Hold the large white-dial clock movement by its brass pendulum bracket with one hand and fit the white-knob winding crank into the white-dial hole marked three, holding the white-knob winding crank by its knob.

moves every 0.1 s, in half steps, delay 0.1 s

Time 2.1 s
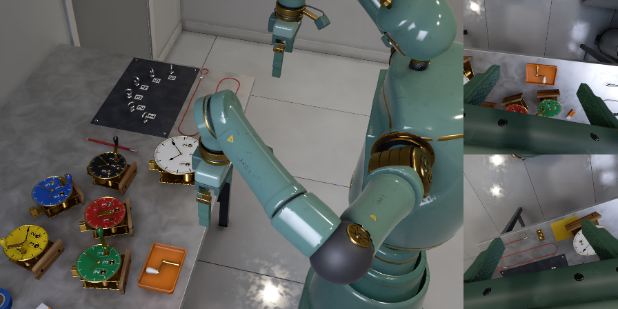C544 R538672510500600499467499406110e578628570 L499685405500600500468500405110e545647352

hold
L477512500500496500500
L441530498500492500500e471510518
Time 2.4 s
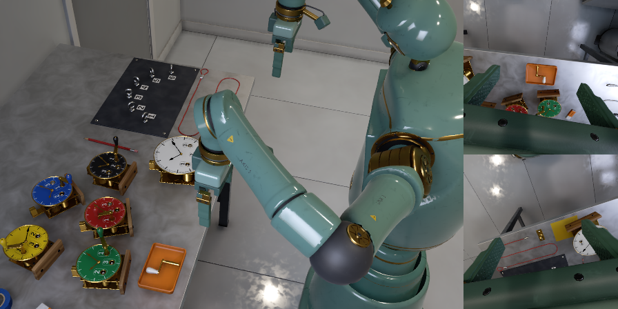C544 R539672510500600499467499406110e578628570 L499685405500600500468500405110e545647352

R500500500 L414544498500488500500e458514529
L406550499500488500500
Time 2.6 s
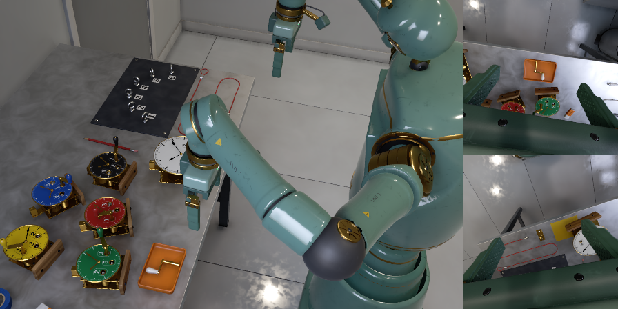C544 R538672510500600499467499406110e578628570 L492689405500600500471500404110e542648353

L406550499502488501500
L408548499500488503500
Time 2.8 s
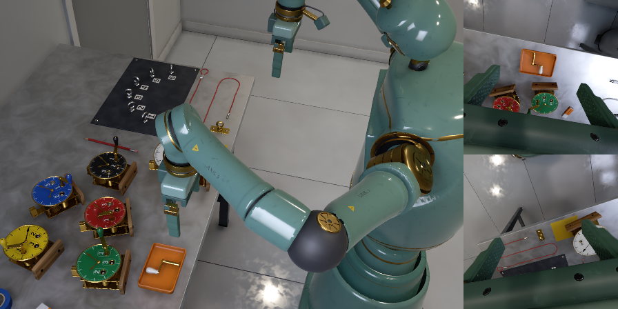C544 R538672510500600499467499406110e578628570 L481694405501600500475500403110e537649357

L431536498500490503500
L466518499
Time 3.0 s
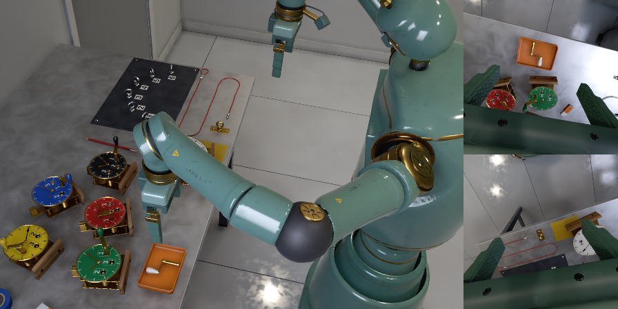C544 R538672510500600499467499406110e578628570 L472699405501600500479500402110e532650362

hold
hold
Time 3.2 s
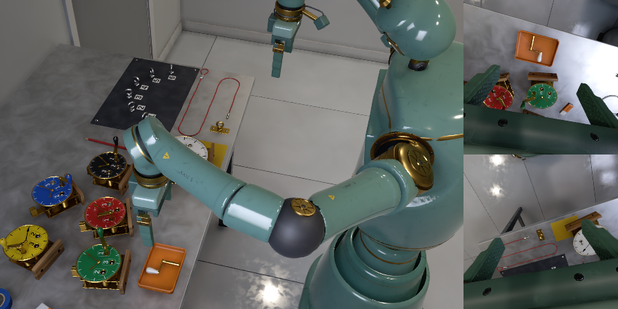C544 R538672510500600499467499406110e578628570 L470701405501600500481500402110e530650364

L500498500
hold
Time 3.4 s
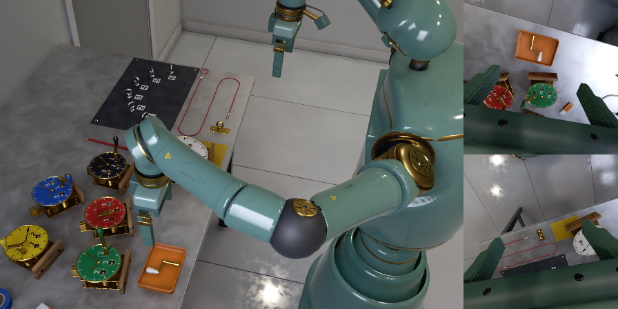C544 R539672510500600499467499406110e578628570 L470700405500600500480500402110e530650364

L500500500
R500508500e499508502 L500508500e497514500
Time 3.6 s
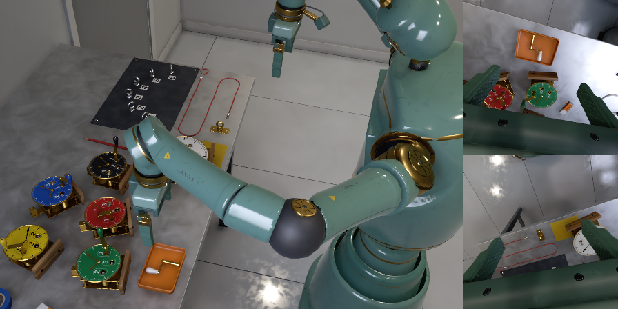C544 R538672510500600499467499406110e578628570 L470701405500600500480500402110e530650364

R500524500e495522504 L500524500e492536497
R499540502e488538506 L497540500498500499500e489556494
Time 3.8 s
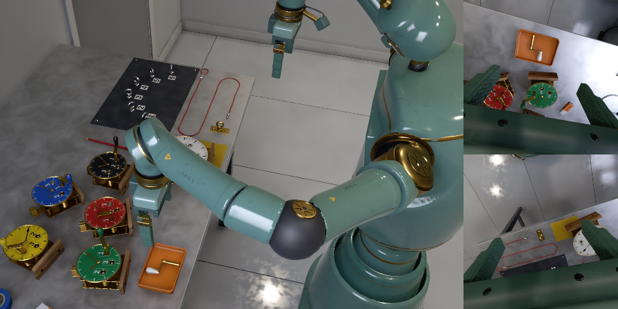C544 R538673510500600499467499406110e577629570 L470702405500600500480500402110e530651364

R497548500498500499500e486548509 L497550500e488564493
R499556502e482554511 L500558500e489570492
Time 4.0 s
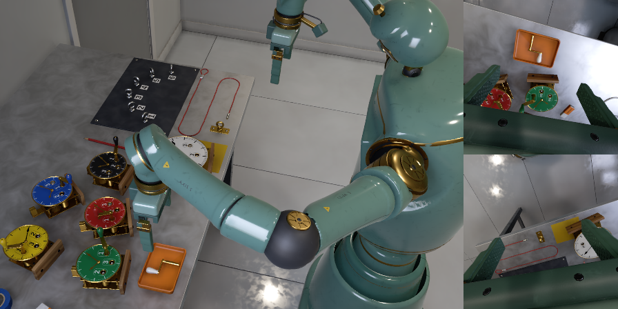C544 R538678510500600499467499406110e576633571 L469707405501600500480500402110e529657364

R502554501e482552511 L503556500e492566491
R500544500e484544508 L501544498e492554494
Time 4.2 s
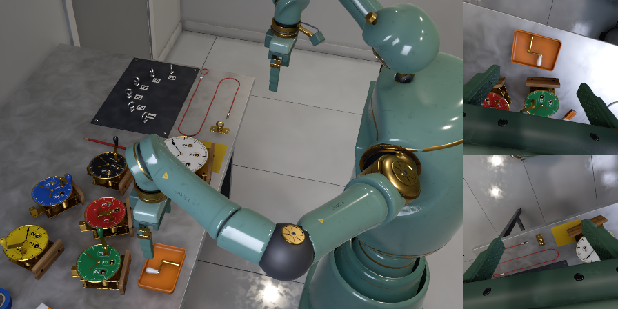C544 R538684510501600498467499406110e574638572 L469713405501600500480500402110e528664363

R501534498e486538505 L500534500e494546495
R503540500e485542506 L502538501e491552496
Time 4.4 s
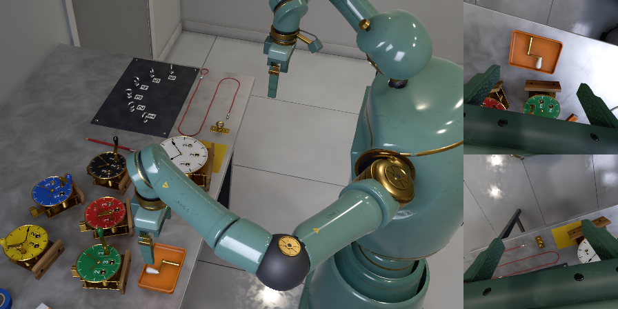C544 R537689510500600498467499406110e573643573 L469718405501600500480500402110e527670362

R502542501e484544508 L502542501e492554494
R500538500e482542507 L501540498e492552494
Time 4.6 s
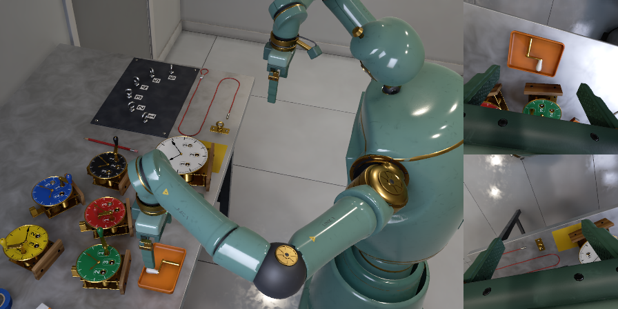C544 R538693510500600498467499406110e571647574 L469722405501600500480500402110e526675361

R503534500e484536505 L501534498e492544494
R503530500e488532503 L503528500e494540495
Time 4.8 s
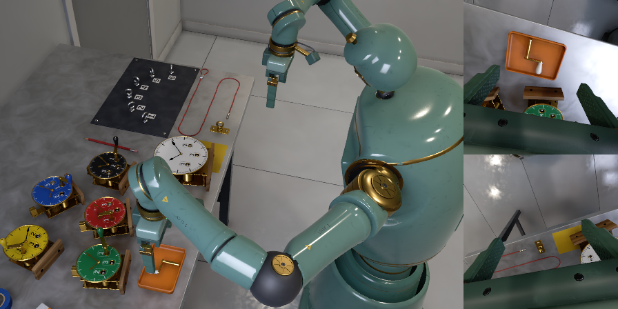C544 R537697510500600498467499406110e570652575 L469726405501600500480500402110e526681361

R503532500e486536505 L503530500e494546495
R503532500e484540505 L503532500e492552494
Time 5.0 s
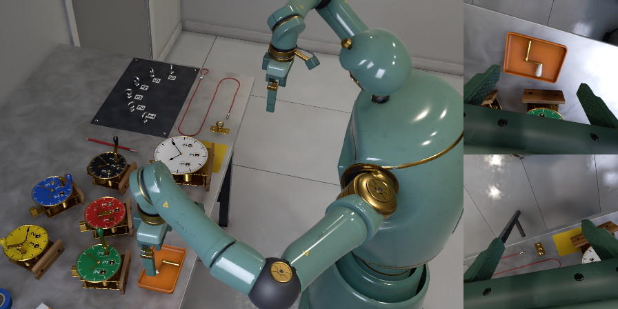C544 R538700510500600498467499406110e568655576 L469729405500600500480500402110e525685360

R504522498502500501500e488532503 L503522500e494546495
R506508499 L504506498e498528496
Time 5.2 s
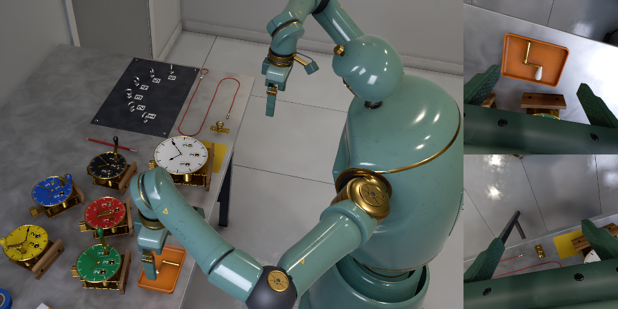C544 R538704510500600498467499406110e567660576 L469733405501600500480500402110e525691359

L504496498502500501500
R504496498 L503496500
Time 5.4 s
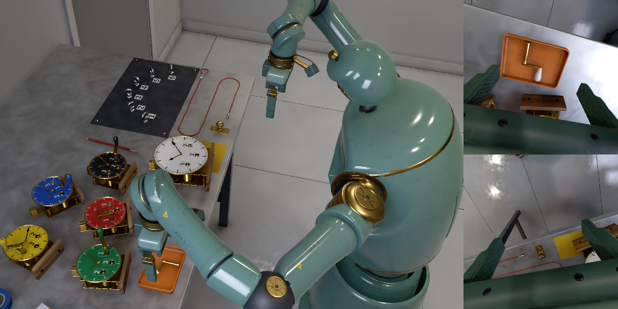C544 R538704510500600499467499406110e566662576 L470733405500600500480500402110e524694359

hold
hold
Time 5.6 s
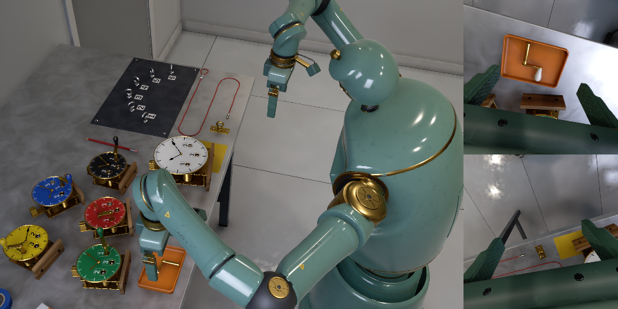C544 R539704510500600499467499406110e566661576 L470732405500600501480501402110e524694359

L489518502499498502460
L479534504499498502460
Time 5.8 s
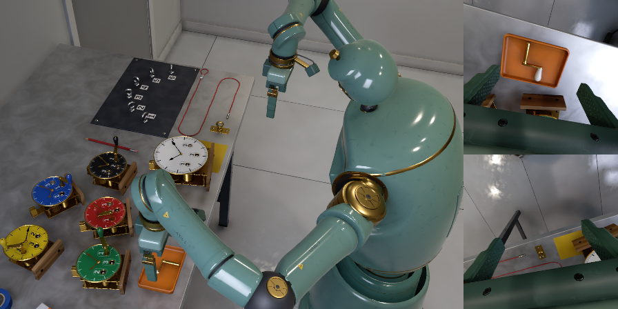C544 R538704510500600499467499406110e566661576 L469733405500600501481501402107e524694359

L474542505500500503460
L475542504499498504460
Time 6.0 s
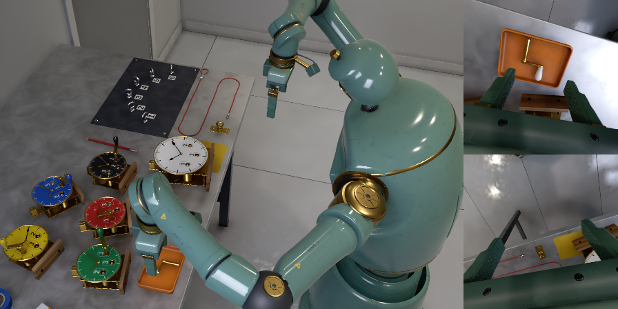C544 R538704510500600499467499406110e566661576 L467738406500600500481500402055e523695360

L483536502499498504500
L489530502
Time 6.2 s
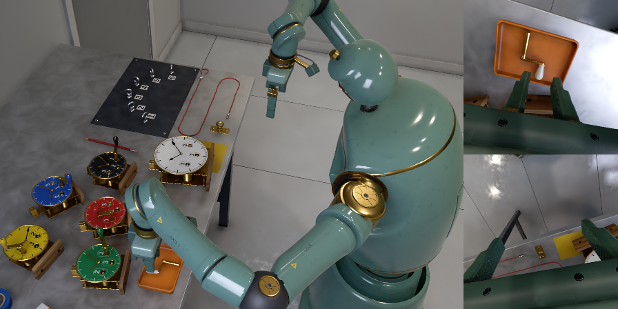C544 R538704510500600499467499406110e566661576 L464742406498600500482499402030e522697361

L492530501500500503500
L494534501
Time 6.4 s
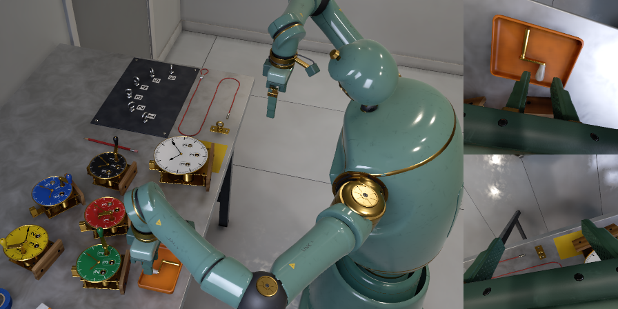C544 R538704510500600499467499406110e566661576 L463745406498600500482499402030e522698361

L497532500500500503500
L500526500
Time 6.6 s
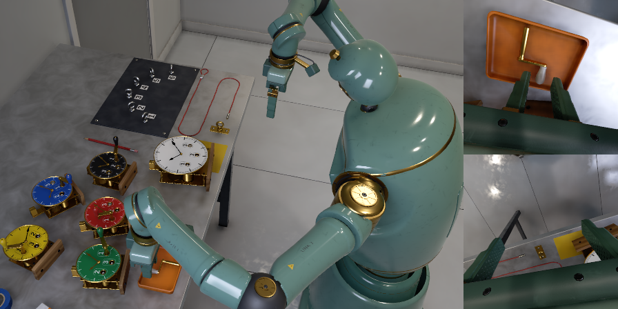C544 R538704510500600499467499406110e566661576 L463749406497600500482499402030e521699361

L503514500
hold
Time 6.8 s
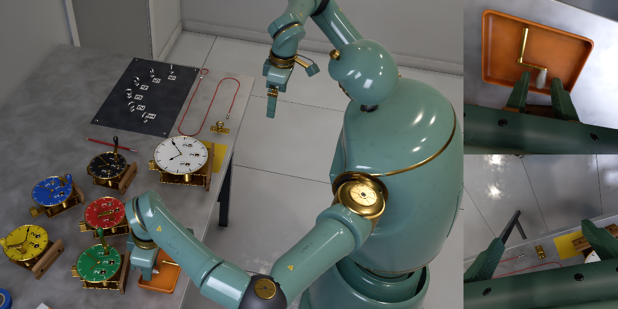C544 R538704510500600499467499406110e566661576 L462751406496600500482499402030e522700361

hold
hold
hold
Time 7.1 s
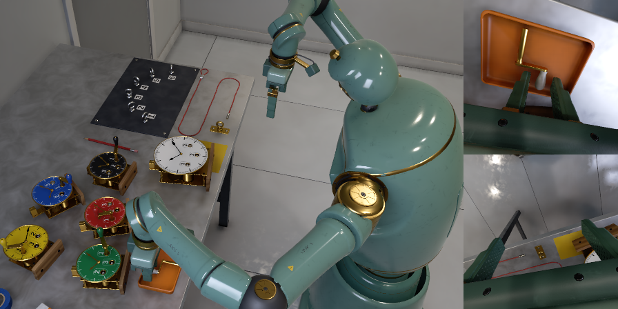C544 R538704510500600499467499406110e566661576 L463752406496600500482499402030e522700361

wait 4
L503498500500498500470
hold
L502498501500500500500
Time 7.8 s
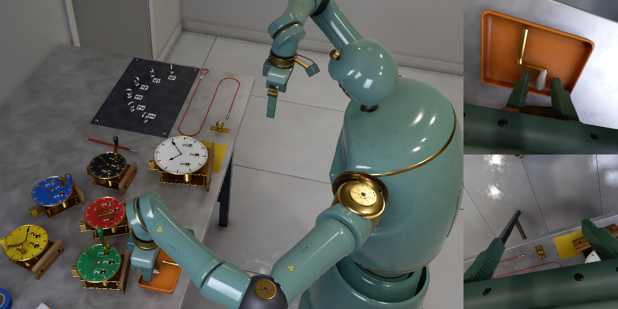C544 R538704510500600499467499406110e566661576 L463752406496600500483499402028e522700361

hold
R502502501500506500474 L502494501
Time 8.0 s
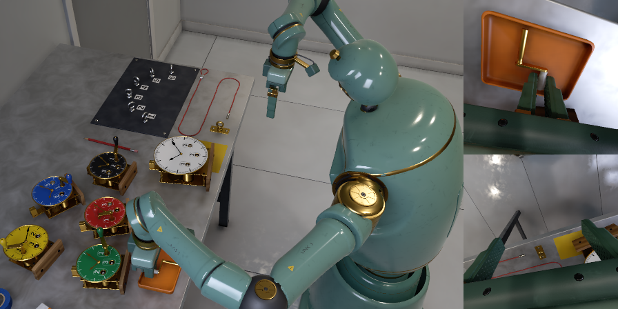C544 R538704510500600499467499406110e566661576 L463751406496600500483499402012e522700361

R504508508498540499500 L503466502
R506516515497578498500 L504434511500502500500
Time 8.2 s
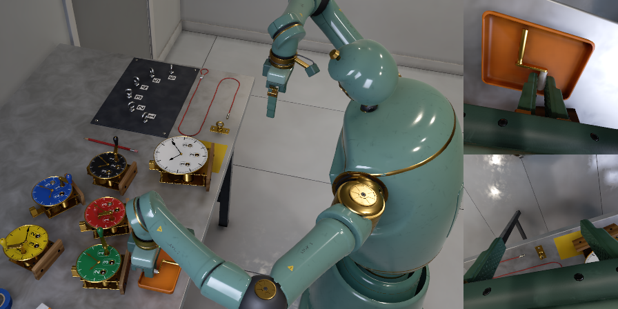C544 R538704510500600499466499406092e566661576 L463751406496600500483499402012e522700361

R508522519495596496500 L507414530500510500500
R508524519495600496500 L513410550500520500500
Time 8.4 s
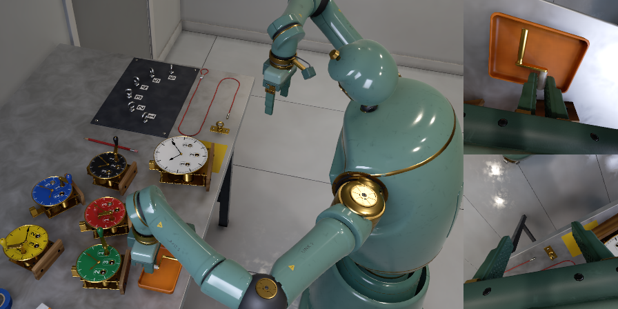C544 R539706511501600498442499418084e566663578 L463745407496600500482499402012e521698361

R507522518496602495500 L516420565498524499500
R507522518498600493500 L518436576498524499500
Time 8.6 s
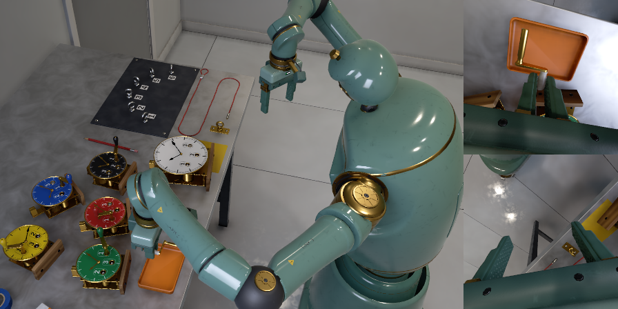C544 R539709513501600496417499444084e567666581 L464736412496600500476499403012e519695363

R508522519498600493500 L521460588500526500500
R508522519499600492500 L525480599501526498500
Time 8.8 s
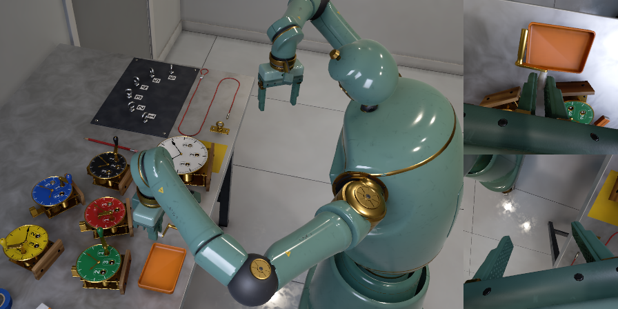C544 R540711515502600494403501477084e567669584 L466729420496600500467499406012e516691368

R508522516497600490500 L528494606501526498500
R507522518497600490500 L527498610500524500500
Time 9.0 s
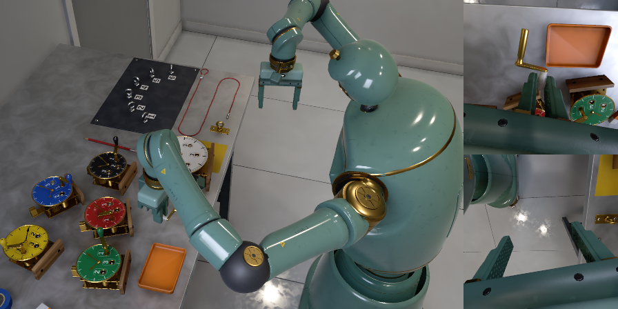C544 R541713517503600492401504513084e568672586 L468726430497600500458499409012e513689373

R507522518498600489500 L527500608500524500500
R507520518500600487500 L528500609500524500500
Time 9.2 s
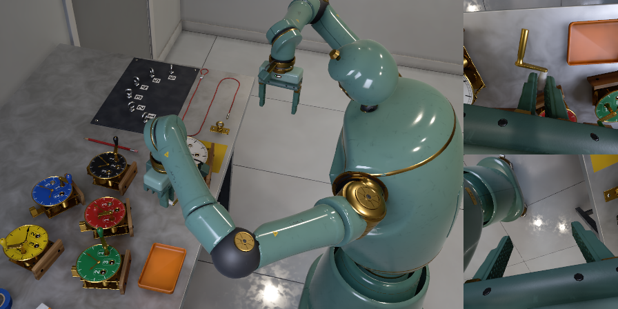C544 R541716519504599490412508547084e570675589 L471726441497600500450499413012e509688380

R508522516501600486500 L528500609503526500500
R508522519501598486500 L527498608503526500500
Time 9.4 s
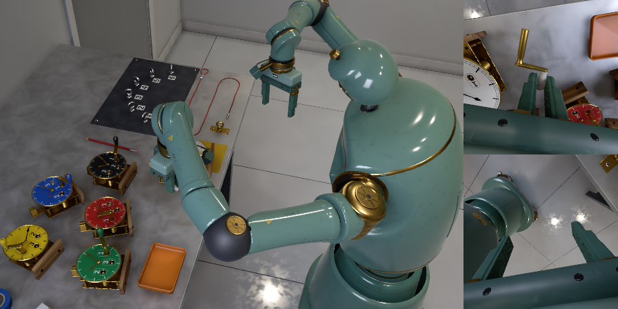C544 R542718521504599488436512576084e571678591 L474726453497600500443498418012e505686388

R508522519501600486500 L525498609502526501500
R507522518501598486500 L527500608500524500500
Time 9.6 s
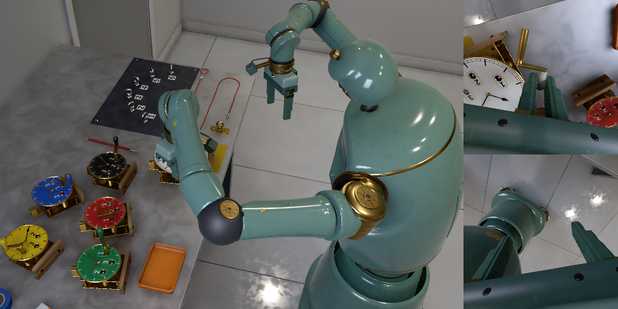C544 R542721523506599486467515593084e572681593 L477727464498600501435499424012e502685396

R508522516502598484500 L527500608500524500500
R508522516503598482500 L527498608502524501500
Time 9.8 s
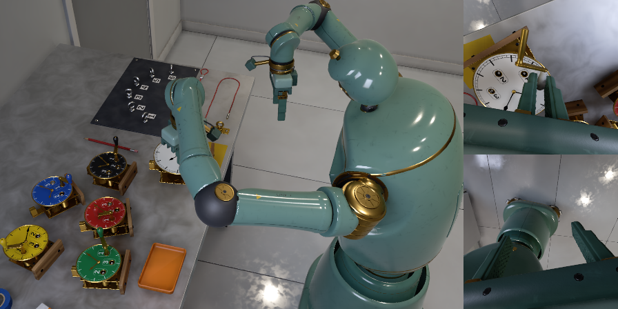C544 R543723525506599485503515599084e574684595 L479727476498600501429499430012e500685406

R507522518502598481500 L525498609502524501500
R507522518502600481500 L525502609502526501500
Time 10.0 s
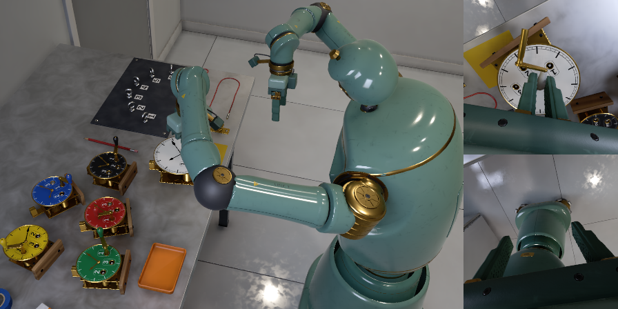C544 R544726527507598483538513592084e575687597 L482727487498600501423499437012e500684416

R507520518503598480500 L525510604502526501500e511520598
R508518516503592480500 L524522598502524501500
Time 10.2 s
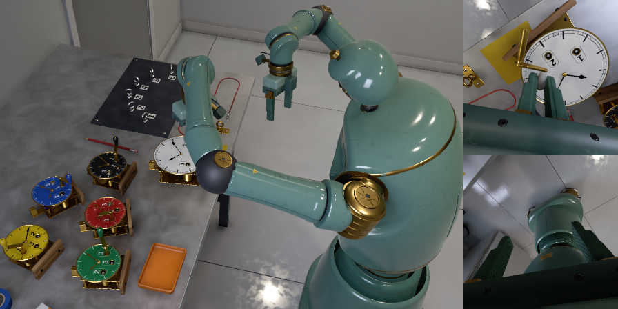C544 R544728529507598481569509572084e578690599 L485727499498600501417499444012e500684427

R506512509502558487500 L521544588502524501500
R502506504501522496500 L517562573502524501500
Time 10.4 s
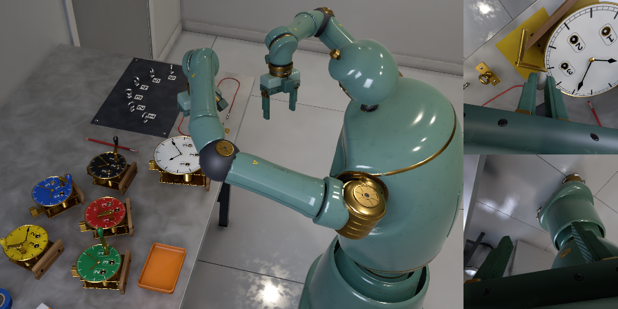C544 R545730531508598479589502545084e580693601 L487729509498600501412499452012e502687438

L509546542
R501498498
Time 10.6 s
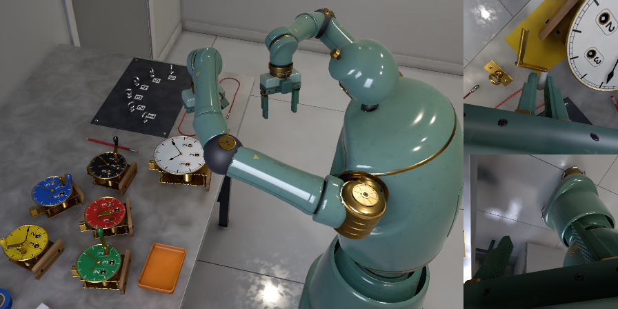C544 R545731531508597479593500536084e580694601 L489735517498600501408499460012e504692446

L500498500502500501500
hold
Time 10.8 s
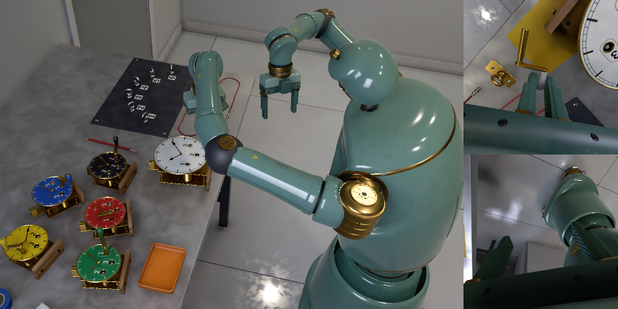C544 R545731531508597479593500536084e580694601 L490738519498600502408499461012e504694447

hold
hold
